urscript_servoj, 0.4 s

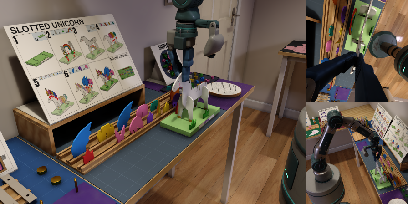R joints 12 26 113 0 42 -92, 512 -100 194, -1 0 -100, -98 18 1, 4. Torso joints 209. Base. Camera 245 666 471, 40 -82 -41, -90 -45 0
servoj([0.2061, 0.4553, 1.9666, 0.0028, 0.7250, -1.6011])
rq_move(245)
set_torso([0.209])
set_base([0.000, 0.000, 0.0000])

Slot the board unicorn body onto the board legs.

servoj([0.2054, 0.4628, 1.9702, 0.0025, 0.7117, -1.5946])
rq_move(203)
set_base([0.000, 0.000, -0.0004])
